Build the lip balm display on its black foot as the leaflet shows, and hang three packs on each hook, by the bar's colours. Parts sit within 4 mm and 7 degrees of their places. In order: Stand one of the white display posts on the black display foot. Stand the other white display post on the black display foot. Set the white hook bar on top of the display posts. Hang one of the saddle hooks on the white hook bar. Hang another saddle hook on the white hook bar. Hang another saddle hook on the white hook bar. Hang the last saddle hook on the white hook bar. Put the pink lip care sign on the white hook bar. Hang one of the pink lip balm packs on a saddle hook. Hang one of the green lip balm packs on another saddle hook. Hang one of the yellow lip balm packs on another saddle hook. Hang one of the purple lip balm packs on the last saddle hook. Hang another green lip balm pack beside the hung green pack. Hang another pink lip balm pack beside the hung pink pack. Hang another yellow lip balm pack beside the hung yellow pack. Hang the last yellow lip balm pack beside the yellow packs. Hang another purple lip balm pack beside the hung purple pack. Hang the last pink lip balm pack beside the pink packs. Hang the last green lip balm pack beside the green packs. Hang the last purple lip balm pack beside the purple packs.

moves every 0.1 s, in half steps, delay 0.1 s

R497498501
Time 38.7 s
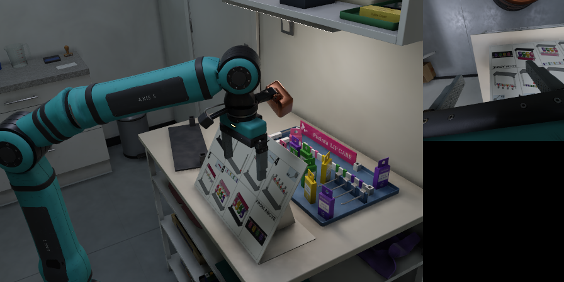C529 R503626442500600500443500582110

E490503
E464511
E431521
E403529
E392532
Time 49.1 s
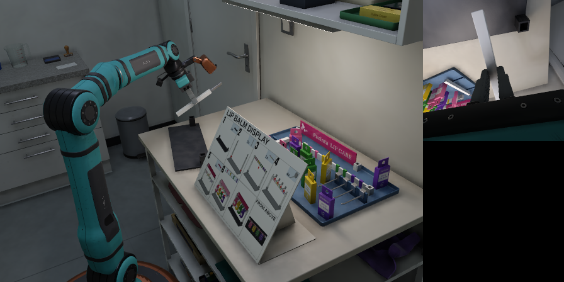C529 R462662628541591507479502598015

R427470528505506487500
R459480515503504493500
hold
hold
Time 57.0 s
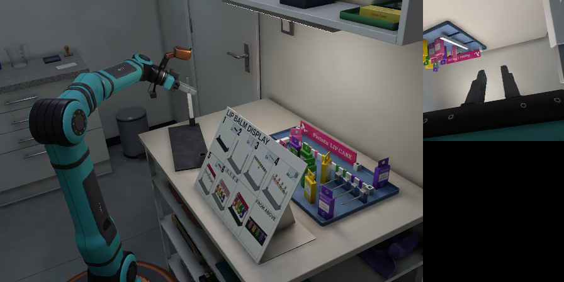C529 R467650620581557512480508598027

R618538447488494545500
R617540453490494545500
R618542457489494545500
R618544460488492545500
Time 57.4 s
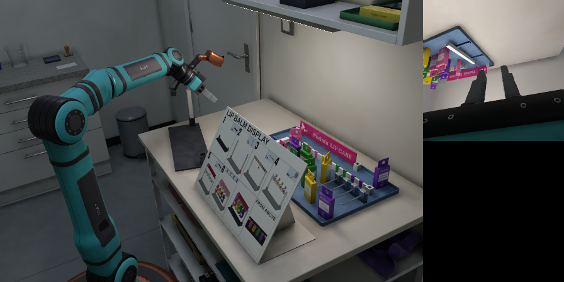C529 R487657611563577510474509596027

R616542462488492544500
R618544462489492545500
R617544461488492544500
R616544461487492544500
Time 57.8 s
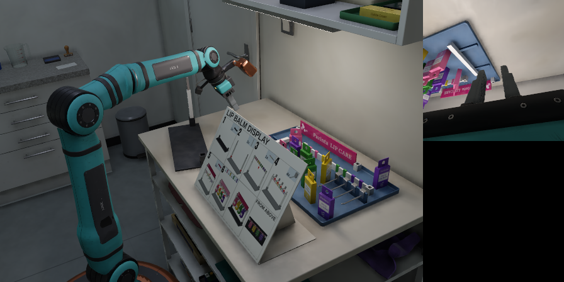C529 R507665605540592506468508594027

R616542460487492544500
R615540462488494543500
R612540460490494543500
R608538462490494541500
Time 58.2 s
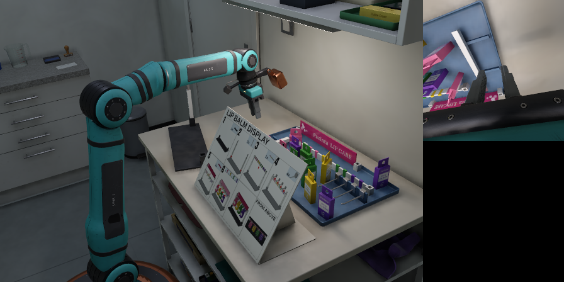C529 R527672599515599501462505592027

R604538464488492538500
R598538466489494536500
R580536473491494529500
R558532479494496522500
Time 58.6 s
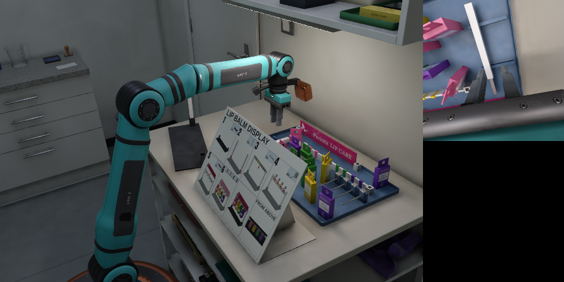C529 R544679593492600495457501590027

R532518489497498512500
R512508494
hold
hold
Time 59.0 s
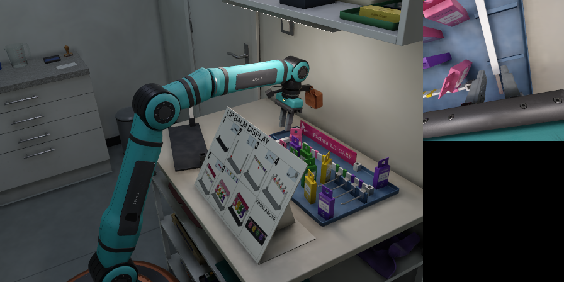C529 R550683591484599493456500590027

hold
hold
R497496501
hold
R497496501
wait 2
R499514502
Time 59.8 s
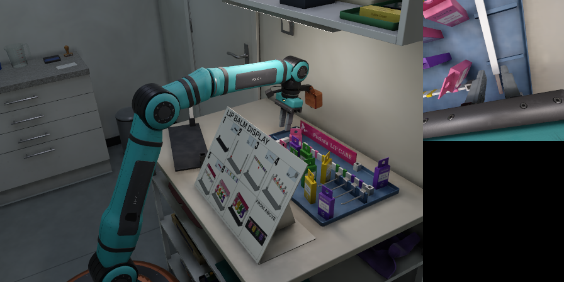C529 R550682591485599492456500590027

R499532502
R499552502
R498560499
R498558499
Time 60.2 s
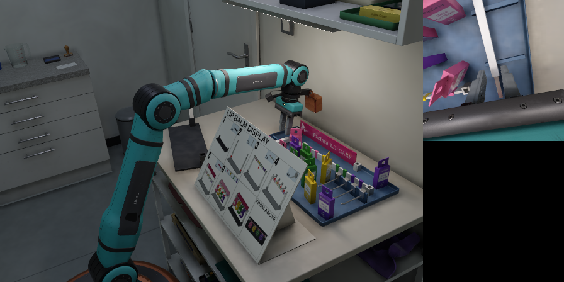C529 R550688592485599492456500590027

R498548499
R498530499
hold
hold
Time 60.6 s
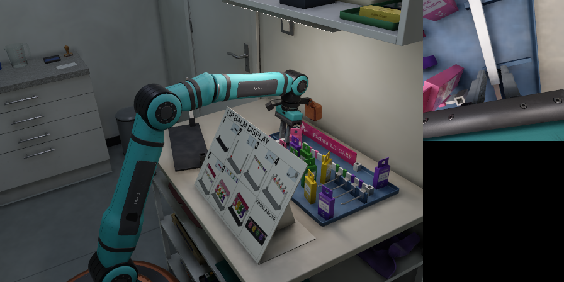C529 R550696592485599492456500590027

R498498499
hold
hold
R498498499500498500473
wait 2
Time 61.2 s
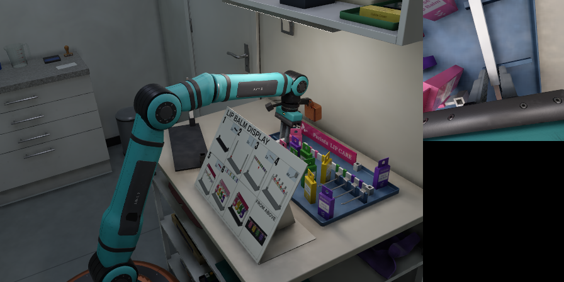C529 R550696592485599492456500590015

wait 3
R498480499
R496462498
R481448493503502495500
R463444484504504488500
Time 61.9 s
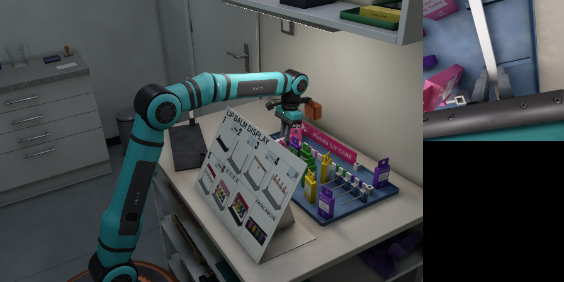C529 R550694592485599492456500590015

R435440473505508480500
R413436464507510472500
R398434459509512467500
R389432455511512466500
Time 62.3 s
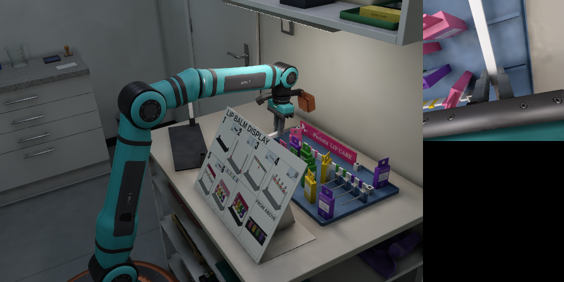C529 R542685588494600495459502591015

R388432452510512465500
R386432452511512463500
R386434452510514463500
R384434450512514462500
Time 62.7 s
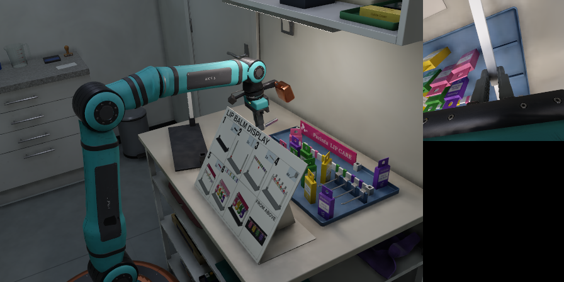C529 R523674581515599501466504594015

R382436448513512462500
R382438447512512462500
R380444445513510462500
R380450446513510460500
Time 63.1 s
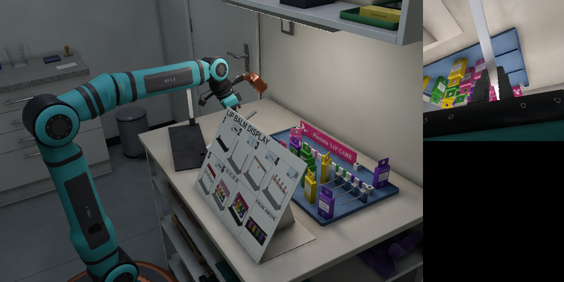C529 R504664572537593506475504597015

R376464441514508460500
R376476439513508460500
R374496437512506472500
R376510437
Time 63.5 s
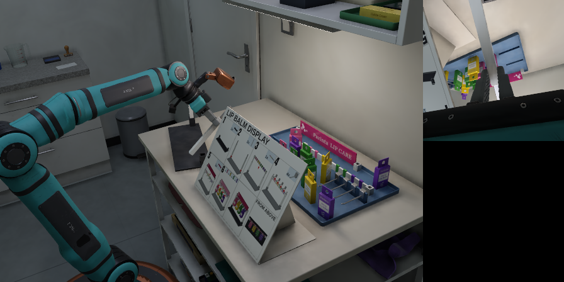C529 R484657563558581510481502598015

R394520446502502502500
R416522456497502514500
R452516475
R475508490
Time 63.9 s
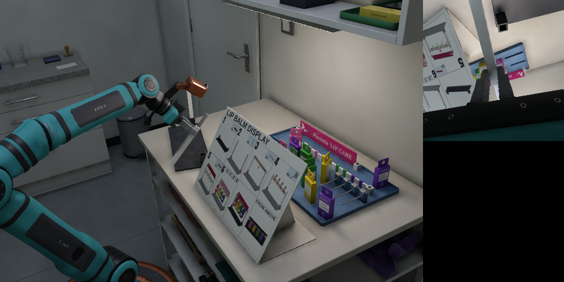C529 R465660553562577511483500598015

hold
R498498500500500502500
R500498500
hold
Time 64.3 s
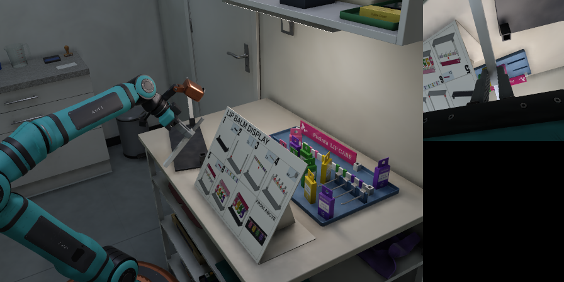C529 R462661552559580510483500599015

R502496502501500496500
R505492507502500490500
R508486512503500480500
R513478518505500468500
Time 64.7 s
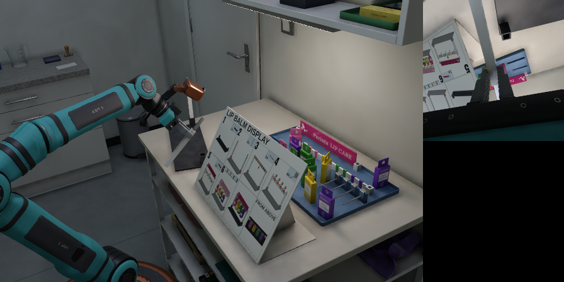C529 R463661552561579510483500599015

R514472523507500461500
R518470525507500457500
R518470527508500455500
R518470527508500455500
